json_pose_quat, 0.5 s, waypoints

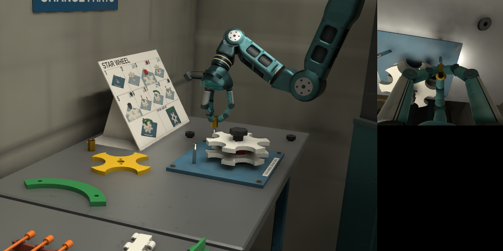R 361 226 112, 1 0 -100, 25 -97 0, 14, tips 0 -13 151, 14 8 151, -15 9 151. Base. Camera -835 1118 485, 80 -54 -26, -54 -84 5
{"arm": {"position": [0.361, 0.226, 0.112], "rotation": [0.001, 0.992, 0.125, 0.005], "gripper": 0.014, "thumb": [0.000, -0.013, 0.151], "index": [0.014, 0.008, 0.151], "middle": [-0.015, 0.009, 0.151]}, "base": [0.000, 0.000, 0.000]}

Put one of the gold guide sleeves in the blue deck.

{"arm": {"position": [0.362, 0.226, 0.105], "gripper": 0.025, "thumb": [-0.001, 0.010, 0.137], "index": [-0.025, -0.006, 0.120], "middle": [0.025, -0.011, 0.116]}}
